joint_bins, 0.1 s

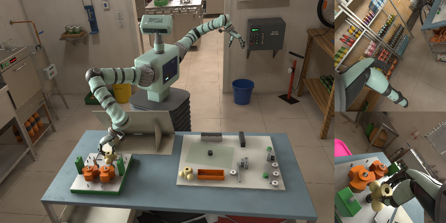R joints 80 135 -114 110 -136 100 -74, 96 -667 130, 0 0 -100, -81 -58 0, 29, tips 14 18 104, 20 60 105, 5 59 105. L joints -30 92 61 111 123 -94 46, 359 471 330, 0 0 -100, -100 0 0, 81, tips 13 10 103, 18 -89 104, 3 -89 105. Torso joints 302. Base. Camera 957 -1378 1003, -47 70 -53, 85 51 -9

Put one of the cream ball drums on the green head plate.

129 126 124 127 129 124 132 44 128 128 128 128 128 128 128 128 128 128 128 128 128 128 128 128 255 128 128 128 128 128 128 128 128 128 128 128 128 128
